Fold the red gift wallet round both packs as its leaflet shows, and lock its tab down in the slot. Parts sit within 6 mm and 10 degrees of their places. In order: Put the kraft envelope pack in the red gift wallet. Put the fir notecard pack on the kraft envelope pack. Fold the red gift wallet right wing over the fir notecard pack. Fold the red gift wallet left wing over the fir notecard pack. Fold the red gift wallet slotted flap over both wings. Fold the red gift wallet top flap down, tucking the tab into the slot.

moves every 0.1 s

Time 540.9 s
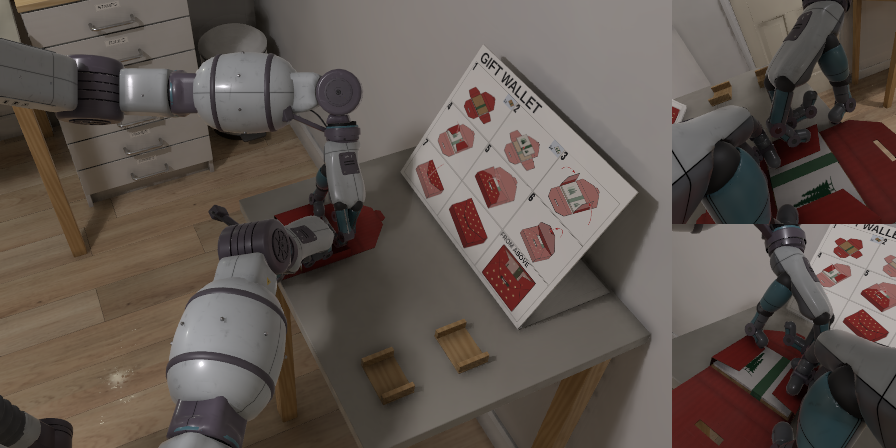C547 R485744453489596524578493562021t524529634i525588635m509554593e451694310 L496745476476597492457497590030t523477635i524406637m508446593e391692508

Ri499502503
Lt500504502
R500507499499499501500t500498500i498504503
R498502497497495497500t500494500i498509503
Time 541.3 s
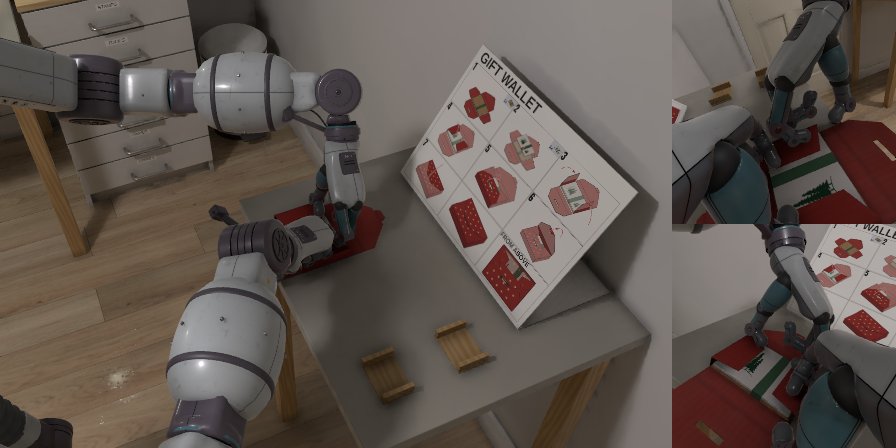C547 R485744453489596524578493562022t524529634i525588635m509554593e451694310 L496745476476597492457497590031t524477636i524406637m508446593e391692508

R496497496496490492500t499491505i497513507
R494491495495487489500t496490511i495518513 Lt499504501
R491487496496486488500t496490515i496515515
R485487498496486488500t498494511i498504509
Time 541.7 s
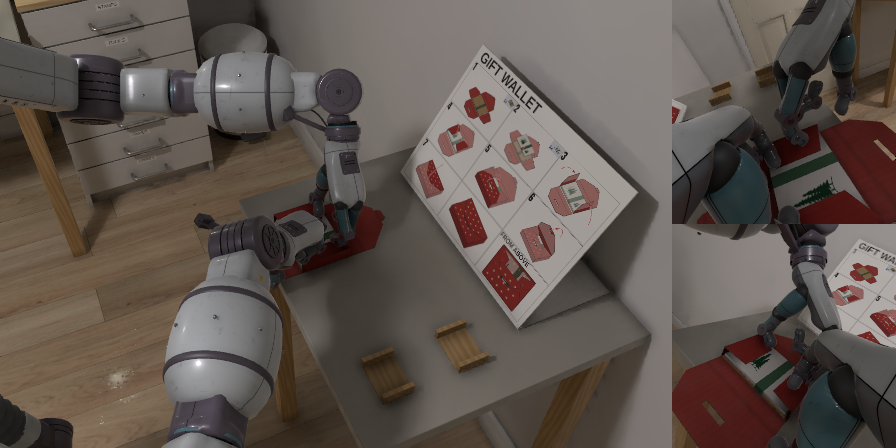C547 R483741451500598518565486574043t521517645i520608649m509554593e454690307 L496745476476597492457497590032t524479636i524406637m508446593e391692508

R479491499496486488500t499497506i501496503e507488494
R477494500496486488500t499496502i501494499 Li500499501
R477496500496485488500t500499500
R476498501496485488500t501500499 Lt498501501
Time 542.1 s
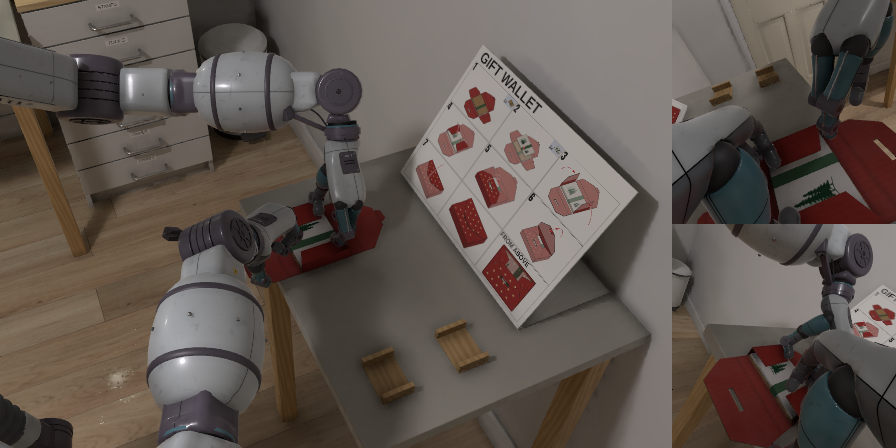C547 R474738450514598514546481586046t520513651i521603651m509554593e456686305 L496745476476597492457497590033t524479636i524406637m508446593e391692508

R477498502496486488500t501502499 Lt498501500
R476499502496486488500
R476499502496486488500t501500500 Lt498500500
R476500501496486488500t500501500e507493502 Li500499500
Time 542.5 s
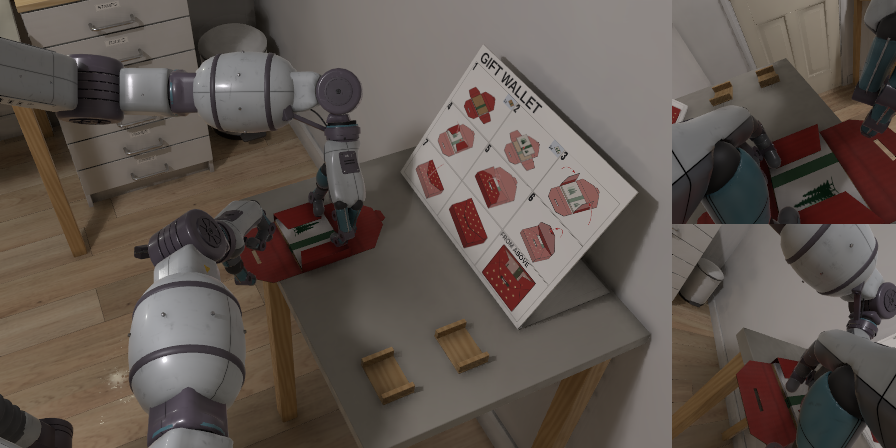C547 R465736451529595514525479595044t521514650i521603651m509554593e457684305 L496745476476597491457497590033t524479636i524406638m508446593e391692508

R476501501496486488500t500500501e507492503
R477501502496486488500 Lt498500500
R477502502496486488500t500499500 L500504500
R477505503496486488500
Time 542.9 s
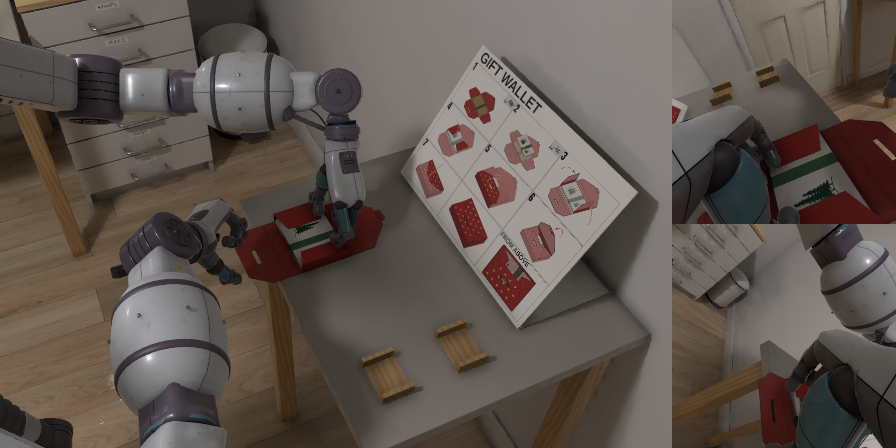C547 R457736451543589516502481598044t521514651i521603651m509554593e460682306 L496745476476597491457497590032t524479636i524406637m508446593e391692508

R478509502496486488500 Lt498499500
R484514503496486488500 Lt498499501
R490518503496485488500
R498521503496485488500e508492507
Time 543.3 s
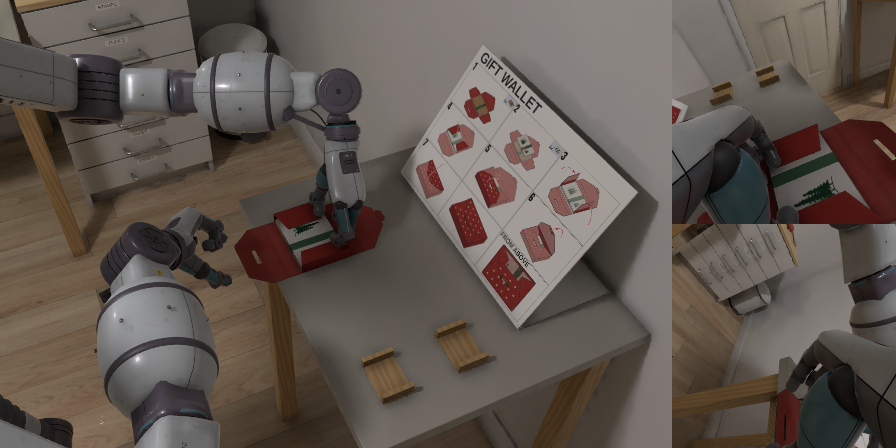C547 R450740452554581521480488597044t521514650i521603651m509554593e461681308 L496745476476597491457497590031t523478636i524406637m508446593e391692508

R504522502496486487500e509490507
R506522502496486488500
R507520503496487489500
R514519506498491493500 Lt499500500i499500500
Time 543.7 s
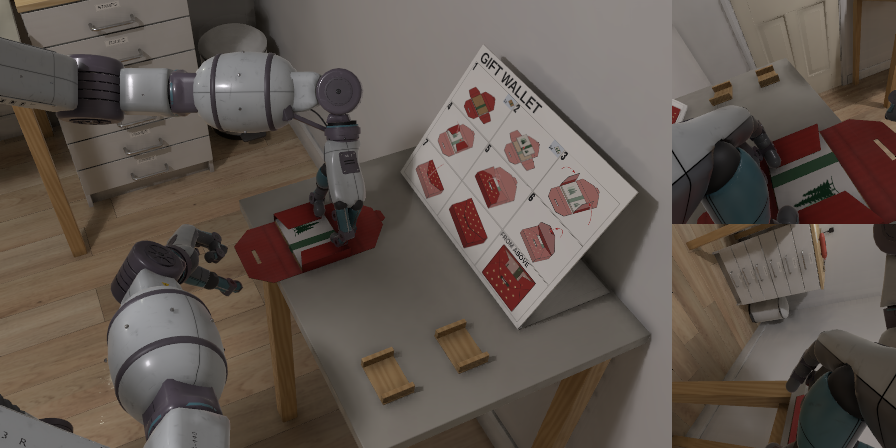C547 R452748454563572528461498592044t521514650i521603651m509554593e464677311 L496745476476597492457497590031t523478636i524406637m508446593e391692508

R521520509
R518514507
Li499500501
hold
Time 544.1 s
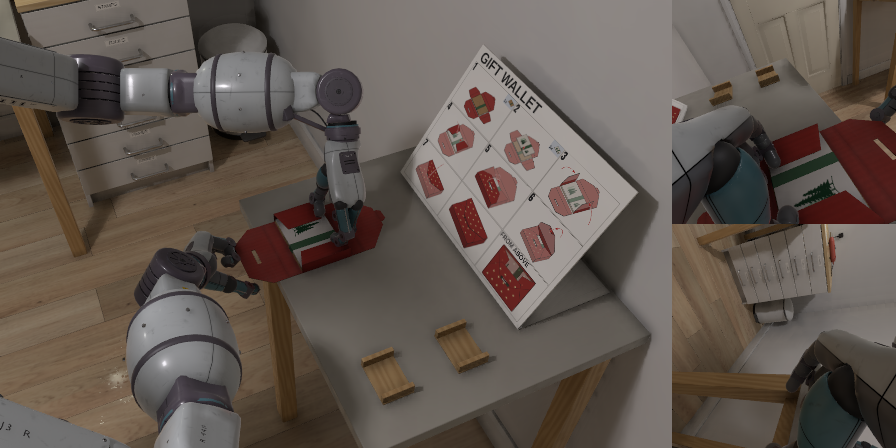C547 R458754456564571530458500591044t521514650i521603651m509554593e464677313 L496745476476597491457497590031t524477636i524406637m508446593e391692508

hold
hold
R501495501
R502489502 L499504500499501500500
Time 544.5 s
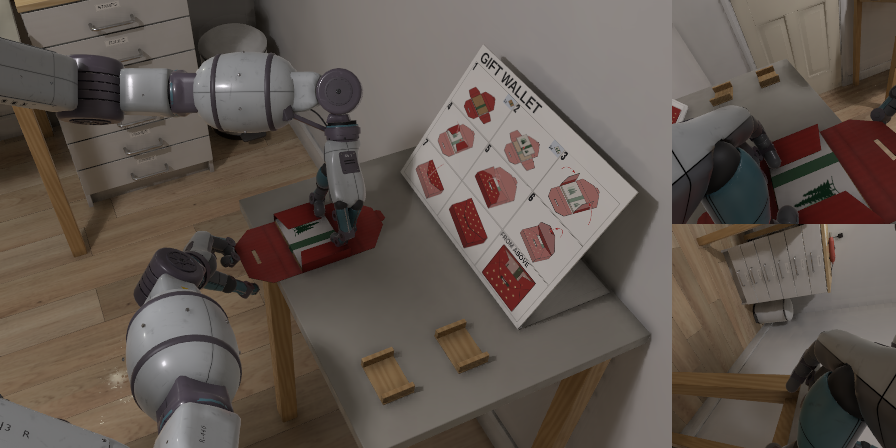C547 R458753456564571530458500591044t521514650i521603651m509554593e464677313 L496745476476597491457498590031t523477636i524407638m508446593e391692508

R504482502
R505478502e511482503 Lt500500501
R509474504t502499500 Lt500501501i500499500
R513472506499500500500t502500500
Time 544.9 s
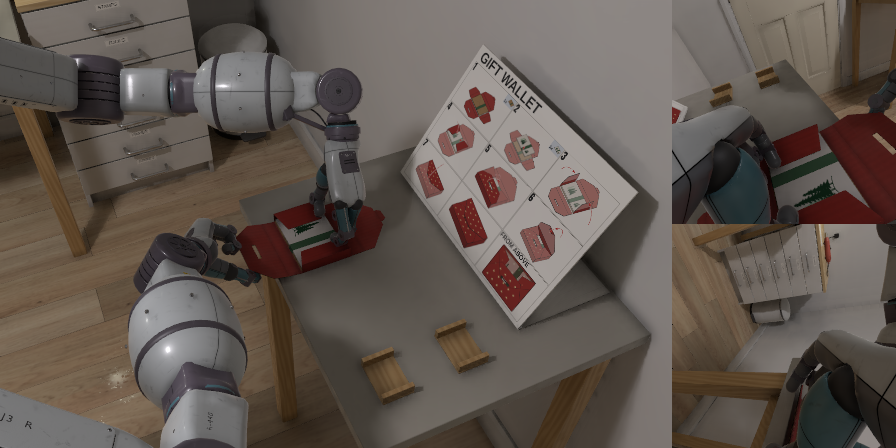C547 R460744457564570530458500591044t522514650i521603651m509554593e468671314 L496745476476597491458498591031t524477636i524406638m508446593e391692508

R517473508498500503500t502500500
R521475510497500506500t498501499
R526482512496500509500t501500500
R529489513495500511500t499500500e521451524
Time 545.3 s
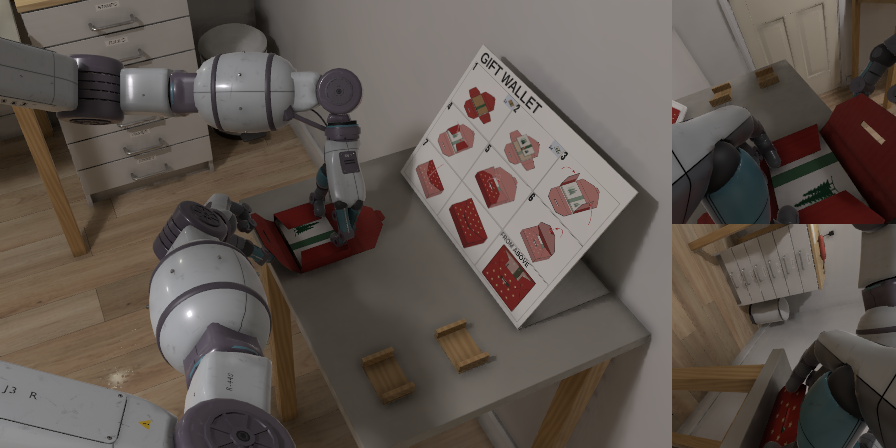C547 R467735461559575528457500591044t523514650i521602651m509554593e475657319 L496745476476597491458498591031t524477636i524406638m508446593e391692508

R530496514494500512500t496500500 Li499499500
R529500513493500514500t496500500
R527504512493500515500i501500500
R525504510493500514500t500501500e510445540
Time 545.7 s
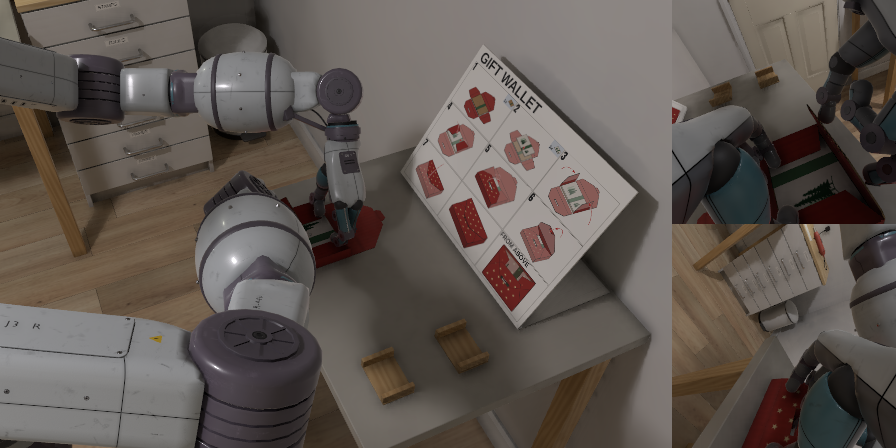C547 R477734466545587521457500590044t521514650i521602651m509554593e482636331 L496745476476597491458498591031t524477636i524406637m508446593e391692508

R519507508494500513500t500500501i500500501e505449542 Li499499500
R514508507495501512500t500501500e501449546
R511507508496502510500t500499500i499500500e499490521
R508507505495501509500t498499500e496544487
